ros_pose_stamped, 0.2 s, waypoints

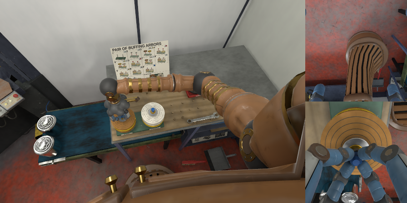R 507 50 179, 0 0 -100, -63 77 0, 15, tips 0 -18 178, 18 0 179, 0 17 178, -17 0 178. L -32 668 359, 0 0 -100, 82 58 0, 195, tips 0 110 179, 110 0 179, 0 -110 179, -110 0 179. Base. Head -17 60. Camera 99 -16 989, 47 -15 -87, -29 -96 0
right_pose: {position: {x: 0.5075, y: 0.0497, z: 0.1792}, orientation: {x: 0.337, y: -0.941, z: 0.001, w: 0.002}}
right_gripper: {position: 0.0153}
right_thumb: {thumb_x: 0.0000, thumb_y: -0.0181, thumb_z: 0.1781}
right_index: {index_x: 0.0181, index_y: -0.0004, index_z: 0.1789}
right_middle: {middle_x: 0.0002, middle_y: 0.0168, middle_z: 0.1781}
right_ring: {ring_x: -0.0169, ring_y: -0.0003, ring_z: 0.1779}
left_pose: {position: {x: -0.0323, y: 0.6681, z: 0.3594}, orientation: {x: -0.460, y: -0.888, z: 0.001, w: 0.001}}
left_gripper: {position: 0.1954}
left_thumb: {thumb_x: 0.0000, thumb_y: 0.1098, thumb_z: 0.1788}
left_index: {index_x: 0.1099, index_y: 0.0000, index_z: 0.1788}
left_middle: {middle_x: 0.0000, middle_y: -0.1098, middle_z: 0.1788}
left_ring: {ring_x: -0.1098, ring_y: 0.0000, ring_z: 0.1788}
base: {forward: 0.0000, left: 0.0000, turn_left: 0.000}
head: {pan: -0.298, tilt: 1.050}

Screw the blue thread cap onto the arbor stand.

right_pose: {position: {x: 0.5074, y: 0.0502, z: 0.1825}, orientation: {x: 0.337, y: -0.941, z: 0.000, w: 0.000}}
right_gripper: {position: 0.0018}
right_thumb: {thumb_x: 0.0000, thumb_y: -0.0191, thumb_z: 0.1781}
right_index: {index_x: 0.0181, index_y: -0.0003, index_z: 0.1799}
right_middle: {middle_x: 0.0002, middle_y: 0.0158, middle_z: 0.1781}
right_ring: {ring_x: -0.0159, ring_y: -0.0003, ring_z: 0.1779}
left_pose: {position: {x: -0.0322, y: 0.6682, z: 0.3591}, orientation: {x: -0.460, y: -0.888, z: 0.001, w: 0.001}}
base: {forward: 0.0001, left: 0.0000, turn_left: 0.000}
